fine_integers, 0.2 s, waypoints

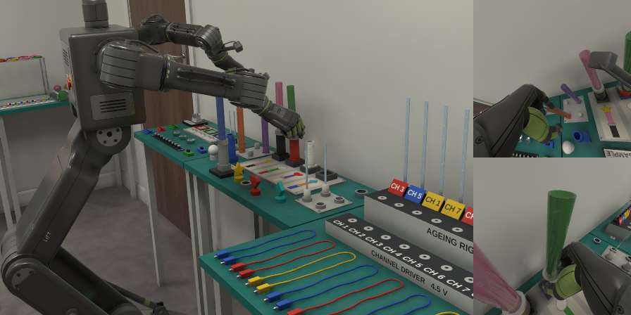R 606 35 861, 42 34 -84, 62 -78 0, 19, tips 14 23 125, 15 70 126, 7 43 69, -10 40 62, -21 39 55. L 478 201 985, 0 0 -100, -86 -51 0, 20, tips 15 -22 124, 15 -72 125, 7 -44 74, -10 -40 66, -21 -39 60. Base. Camera -183 -1518 1352, 34 89 -31, 93 -37 -6
60565,3539,86150,-26907,-9353,-7910,1887,1408,2284,12453,1484,7017,12582,664,4324,6920,-985,3969,6154,-2130,3923,5538,47813,20126,98495,27265,-15564,-15,2043,1524,-2231,12396,1519,-7186,12530,660,-4363,7397,-1000,-4046,6580,-2111,-3869,5992,0,0,0

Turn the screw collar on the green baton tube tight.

60643,3254,86129,-24022,-13821,-7046,2348,1499,1955,12440,1584,7317,12482,661,4337,6949,-992,3982,6186,-2008,3917,5490,47814,19951,98580,27281,-15586,-17,2036,1536,-2220,12398,1555,-7121,12526,653,-4323,7312,-1004,-4051,6598,-2077,-3868,5986,11,-15,-3
